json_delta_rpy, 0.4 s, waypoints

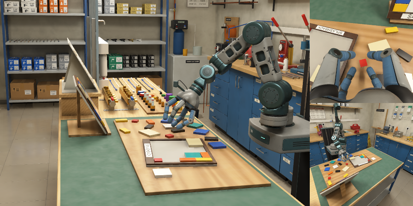R 547 -32 86, 63 12 -76, -44 -75 -49, 52, tips 0 -36 158, 35 0 157, 0 36 158, -36 0 157. Base. Camera 1061 1698 563, -24 -95 -22, -97 24 1

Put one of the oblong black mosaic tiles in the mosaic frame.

{"arm": {"position": {"x": -38.4, "y": -74.1, "z": -13.9}, "rotation": {"roll": -2.8, "pitch": -0.2, "yaw": 4.3}, "thumb": {"thumb_x": 0.0, "thumb_y": -0.2, "thumb_z": 0.1}, "index": {"index_x": 0.2, "index_y": 0.0, "index_z": 0.1}, "middle": {"middle_x": 0.0, "middle_y": -0.1, "middle_z": 0.0}, "ring": {"ring_x": -0.4, "ring_y": 0.0, "ring_z": 0.1}}}
